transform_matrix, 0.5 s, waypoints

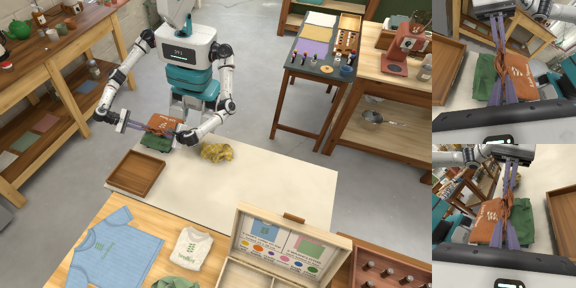R 502 -48 910, -39 75 -53, 82 3 -57, 8. L 498 64 908, -34 -78 -53, -82 -3 57, 7. Base. Camera 1338 684 2018, -60 -23 -76, -36 93 0
right matrix: 0.416 0.819 -0.395 0.502 0.658 0.029 0.752 -0.048 0.628 -0.573 -0.527 0.910; gripper: 0.008
left matrix: 0.464 -0.818 -0.340 0.498 -0.626 -0.031 -0.780 0.064 0.627 0.575 -0.526 0.908; gripper: 0.007
base: 0.000 0.000 0.000

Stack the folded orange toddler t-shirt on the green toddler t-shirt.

right matrix: 0.427 0.809 -0.404 0.506 0.664 0.023 0.748 -0.048 0.614 -0.588 -0.527 0.903; gripper: 0.006
left matrix: 0.470 -0.811 -0.348 0.502 -0.627 -0.030 -0.779 0.065 0.621 0.584 -0.522 0.903; gripper: 0.006
